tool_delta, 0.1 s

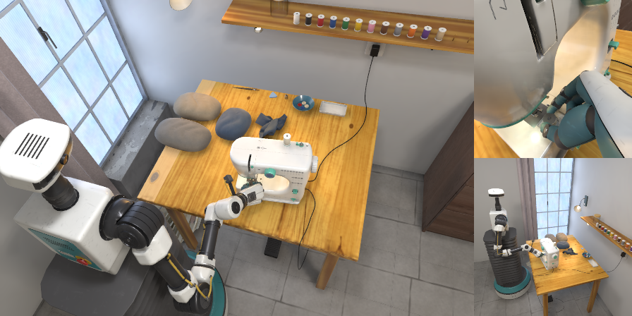R -50 1208 714, -12 68 72, 99 0 16, 6, tips 15 31 124, 16 59 125, 7 45 62, -10 42 56, -22 42 51. Camera 1286, -7 82 57, 100 9 0

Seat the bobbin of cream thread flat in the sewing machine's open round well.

R497500502500500500494t501510497i502489496m500500500r500500500l500500500
